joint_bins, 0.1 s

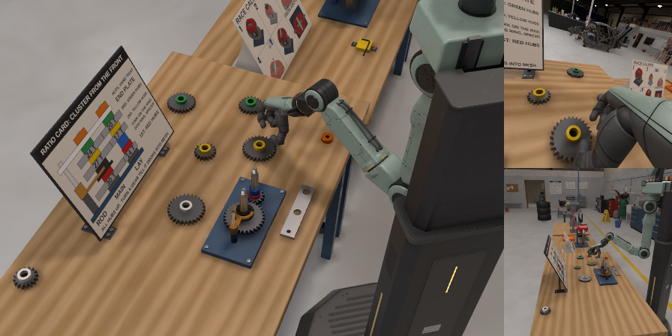R joints -34 -6 125 3 -78 24, 432 293 58, -8 29 -95, 96 28 0, 25, tips 22 25 129, 22 87 130, 8 53 89, -13 48 80. Torso joints 655. Base. Camera -917 623 1464, 65 -14 -75, -20 -98 0

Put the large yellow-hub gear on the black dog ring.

126 127 127 127 130 129 56 128 128 128 128 128 128 128 128 128 128 128 128 128 128 128 128
